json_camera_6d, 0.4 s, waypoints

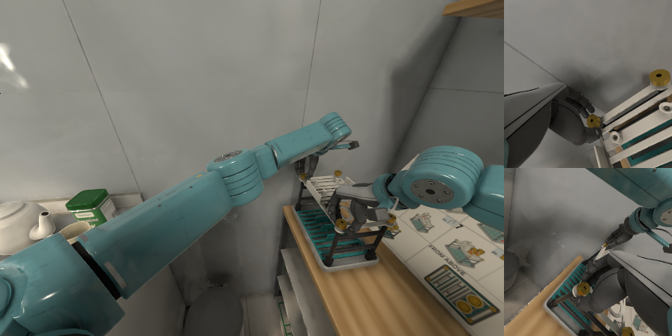R 225 134 416, 1 87 49, -23 -47 85, 31, tips 15 24 125, 24 69 125, 7 69 125. L 190 22 615, 0 87 49, 28 47 -84, 30, tips 15 -24 125, 24 -69 125, 6 -69 125. Base. Head 34 29. Camera 508, 0 -87 -49
{"right": {"position": [0.225, 0.134, 0.416], "rotation": [-0.973, 0.121, -0.197, -0.231, -0.474, 0.850], "gripper": 0.031, "thumb": [0.015, 0.024, 0.125], "index": [0.024, 0.069, 0.125], "middle": [0.007, 0.069, 0.125]}, "left": {"position": [0.190, 0.022, 0.615], "rotation": [0.961, -0.136, 0.240, 0.276, 0.470, -0.838], "gripper": 0.030, "thumb": [0.015, -0.024, 0.125], "index": [0.024, -0.069, 0.125], "middle": [0.006, -0.069, 0.125]}, "base": [0.000, 0.000, 0.000], "head": [0.588, 0.511]}

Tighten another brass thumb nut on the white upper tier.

{"right": {"position": [0.226, 0.136, 0.417], "rotation": [-0.975, 0.117, -0.190, -0.223, -0.475, 0.852], "gripper": 0.005, "thumb": [0.015, 0.033, 0.125], "index": [0.024, 0.061, 0.125], "middle": [0.007, 0.059, 0.125]}, "left": {"position": [0.190, 0.024, 0.616], "rotation": [0.961, -0.136, 0.240, 0.276, 0.470, -0.838], "gripper": 0.015, "thumb": [0.015, -0.032, 0.125], "index": [0.024, -0.062, 0.125], "middle": [0.006, -0.060, 0.125]}, "base": [0.000, 0.000, 0.000], "head": [0.588, 0.511]}
